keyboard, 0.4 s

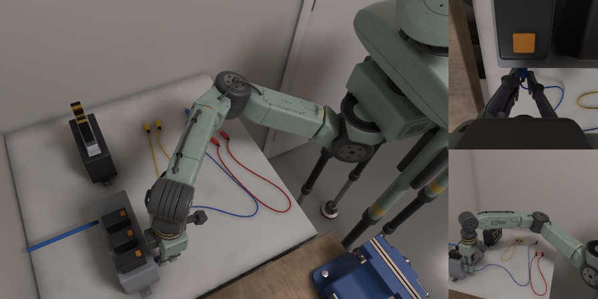R -82 807 271, -10 99 -6, -47 0 88, 13. Base. Camera 877, 5 81 58, 100 -7 0

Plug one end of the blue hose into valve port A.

> a5 s2 x13
